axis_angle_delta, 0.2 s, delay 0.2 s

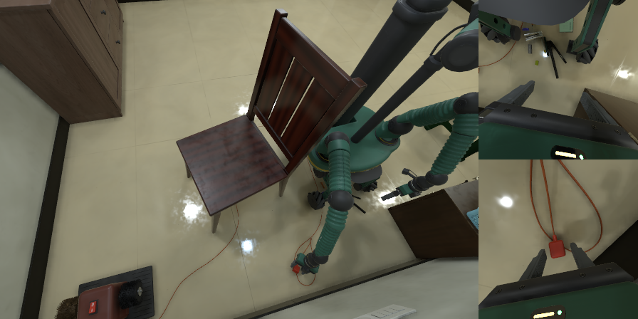R 557 -490 48, 17 -19 -97, 75 66 0, 58. L 367 102 299, 0 0 -100, 0 100 0, 110. Base. Camera 411 -868 1329, -43 19 -89, 30 95 5

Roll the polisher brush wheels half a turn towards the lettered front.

right position: -0.4 5.3 6.8; rotation: 0.47 0.16 0.87 5.0; gripper: 9.5
left position: 0.0 0.0 0.0; rotation: -0.68 -0.73 -0.04 0.1
base: 0.0 0.0 0.0
